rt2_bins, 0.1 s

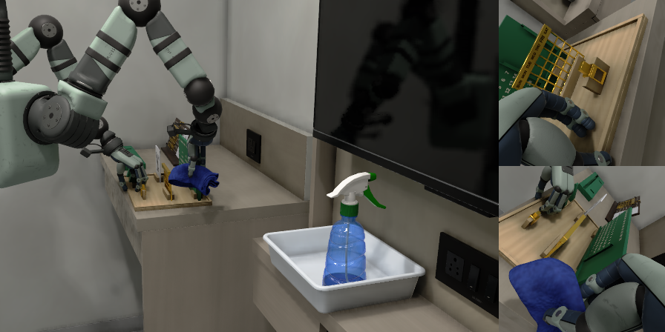R 369 -322 118, -2 2 -100, 68 73 0, 8, tips 26 19 105, 18 42 105, 3 36 105, -10 38 102. L 400 -70 19, 6 -5 -100, -35 93 -7, 26, tips 14 -18 105, 19 -56 105, 5 -58 105, -8 -34 55. Base. Camera -757 -1220 507, 81 53 -25, 55 -84 2

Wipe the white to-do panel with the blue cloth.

0 128 128 128 128 128 128 254 128 128 128 128 128 128 128 128 128 128 128 128 133 125 128 128 128 128 176 128 128 128 128 128 128 128 128 128 128 128 128 128 128 128
